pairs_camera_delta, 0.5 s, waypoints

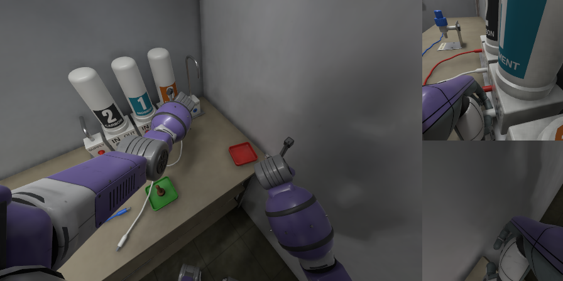R 229 75 586, -5 -25 97, 79 58 19, 15, tips 17 26 107, 17 68 108, 6 43 74, -10 40 66. L -235 -54 754, -22 16 96, 77 -58 27, 0, tips 11 -40 103, 18 -61 107, 6 -45 63, -10 -43 56. Base. Head 14 52. Camera 589, 0 -62 -79

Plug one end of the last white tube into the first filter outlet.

R: position x=-1 y=-1 z=+1 rotation rx=-0.1 ry=+0.1 rz=-0.1 grip=+1 thumb thumb_x=+0 thumb_y=+0 thumb_z=+0 index index_x=+0 index_y=+0 index_z=+0 middle middle_x=+0 middle_y=+0 middle_z=+0 ring ring_x=+0 ring_y=+0 ring_z=+0 | L: position x=-7 y=-11 z=+4 rotation rx=-0.1 ry=-1.0 rz=-0.8 thumb thumb_x=+11 thumb_y=-23 thumb_z=-18 index index_x=+8 index_y=+31 index_z=-22 middle middle_x=+0 middle_y=+0 middle_z=+0 | base forward=+0 left=+0 turn_left=+0.0 | head pan=-0.1 tilt=-0.2
